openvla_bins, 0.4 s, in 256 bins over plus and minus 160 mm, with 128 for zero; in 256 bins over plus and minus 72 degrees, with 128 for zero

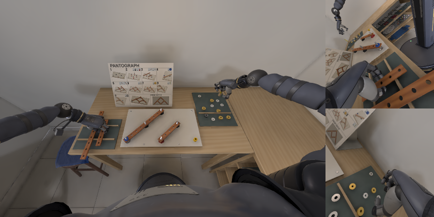R 366 -90 695, 0 61 80, -39 -73 56, 26, tips 16 18 107, 16 75 107, 6 44 74, -10 40 66, -21 39 59. L -368 138 660, 0 61 79, -100 0 0, 21, tips 15 -29 124, 23 -65 125, 6 -64 125, -10 -40 62, -21 -40 56. Base. Head -9 53. Camera 640, 0 -61 -80

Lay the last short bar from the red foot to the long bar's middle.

128 128 128 128 128 128 68 128 128 128 128 128 128 128 128 128 128 128 128 128 128 128 128 126 126 128 128 128 16 128 128 128 128 128 128 128 128 128 128 127 125 128 128 126 128 128 128 128 128
